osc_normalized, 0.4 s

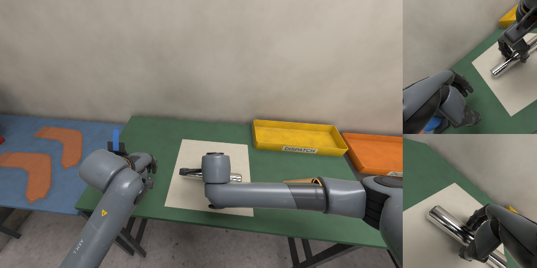R 504 11 29, -1 0 -100, 100 -2 0, 49, tips 17 14 124, 27 80 125, 6 80 125, -15 79 121. L 424 210 98, -1 0 -100, -100 3 1, 46, tips 17 -16 123, 26 -78 125, 6 -78 125, -15 -78 121. Base. Camera 132 8 607, 71 7 -70, 10 -100 0

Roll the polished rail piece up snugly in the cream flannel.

[0.001, 0.000, 0.031, 0.000, 0.000, 0.000, -0.08, 0.000, 0.000, 0.000, 0.000, 0.000, 0.000, 0.000, 0.000, 0.000, 0.000, 0.000, 0.000, 0.000, 0.000, 0.000, 0.000, 0.000, 0.000, 0.04, 0.000, 0.000, 0.000, 0.000, 0.000, 0.000, 0.000, 0.000, 0.000, 0.000, 0.000, 0.000, 0.000, 0.000, 0.000]
